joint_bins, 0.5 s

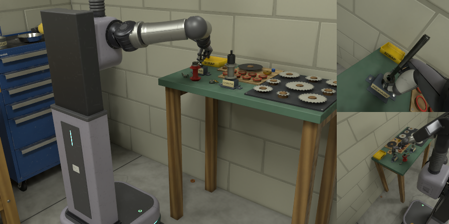R joints 123 73 47 112 -98 -36 51, 512 -206 931, 0 36 -93, 100 -2 0, 15, tips 12 20 104, 12 58 105, 6 38 53, -9 37 47. Torso joints 748. Base. Camera -960 -1235 1390, 70 60 -38, 64 -77 -3

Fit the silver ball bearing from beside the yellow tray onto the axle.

124 126 125 127 122 134 132 0 128 128 128 128 128 128 128 128 128 128 128 128 128 128 128 128
